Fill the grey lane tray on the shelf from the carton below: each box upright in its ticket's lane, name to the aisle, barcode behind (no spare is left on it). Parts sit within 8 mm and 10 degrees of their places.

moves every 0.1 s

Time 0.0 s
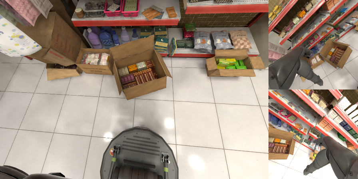C571 R558511309500600500513500599096t515488623i521606624m504606625r487607622l472604602e609503243 L450512284500600500487500401096t515512623i521394624m504394625r487393622l472396602e381505258 E509544

R500499499 L500499499
R501501498 L501502498499501499500
R503504498 L501506496497502499500
R504506497 L502512493494504498500
R504506497 L504518491491507496500
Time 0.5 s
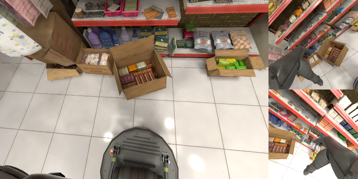C571 R559514308500600500513500599096t515488623i521606624m504606625r487607622l472604602e610504243 L451516282502600494482494402096t515512623i521394624m504394625r487393622l472396602e379507258 E509544

R503504498 L507529489487510494500
R502501499 L509539487483513492500
L513548487482515491500
L516555488482517490500e486533497
L519559490484518490500
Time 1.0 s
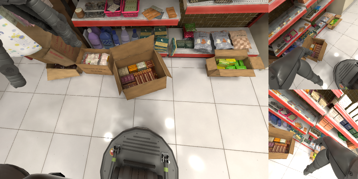C571 R559515308500600500513500599096t515488623i521606624m504606625r487607622l472604602e611505242 L457536276510594466459473413096t515512623i521394624m504394625r487393622l472396602e373521258 E509544

R500499498 L521559493487517490500
L523560496491516490500
L523560497493514489500
L523561497495513489500
L524561496497512489500e502525507
